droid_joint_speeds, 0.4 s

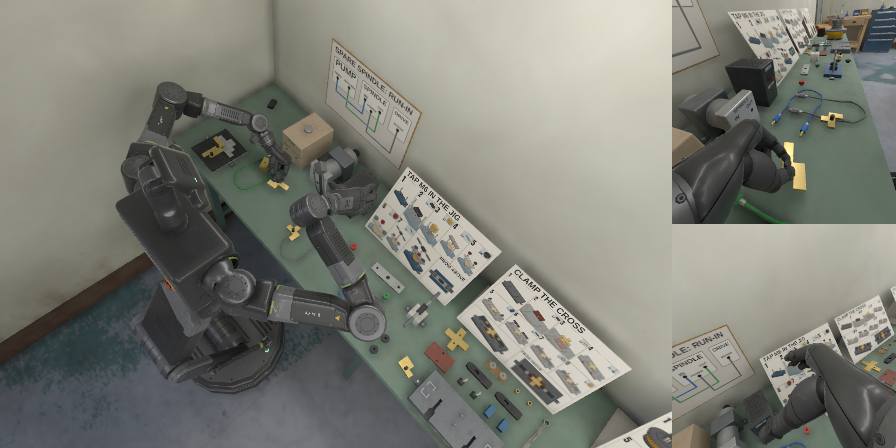R joints 90 55 -51 136 -124 103 -52, 433 -187 1303, 58 51 -64, 68 -73 4, 96, tips 15 -12 123, 21 106 124, 4 106 125, -13 107 122, -28 104 102. L joints 82 50 -108 85 139 -46 -38, 438 161 934, -42 -30 -86, -59 81 0, 0, tips 15 -36 124, 16 -57 126, 7 -45 63, -10 -43 56, -22 -42 51. Torso joints 377. Base. Camera -118 -579 2282, 39 29 -87, 74 -67 10

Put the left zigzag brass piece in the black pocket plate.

[0.00, 0.00, 0.00, 0.00, 0.00, -0.01, 0.00, 0.00, 0.000, 0.000, 0.000, 0.000, 0.000, 0.000, 0.000, 0.000, 0.000, 0.000, 0.000, 0.000, 0.000, 0.000, 0.000, 0.36, 0.61, -0.38, 0.76, -0.43, 0.75, 0.97, 1.00, 0.000, 0.000, 0.000, 0.000, 0.000, 0.000, 0.000, 0.000, 0.000, 0.000, 0.000, 0.000, 0.000, 0.000, 0.000, 0.000, 0.000, 0.000, 0.000]
